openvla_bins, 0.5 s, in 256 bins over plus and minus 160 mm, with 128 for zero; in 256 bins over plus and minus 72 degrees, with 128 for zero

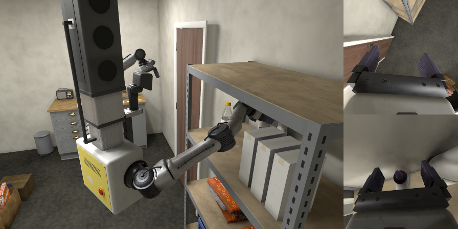R 548 17 1257, 91 35 23, 9 37 -93, 88. L -138 -235 1462, 41 88 24, -79 47 -38, 94. Base. Camera 631, -1 -93 -37

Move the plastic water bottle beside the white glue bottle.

109 125 124 128 128 128 255 128 128 128 128 128 128 255 128 128 128
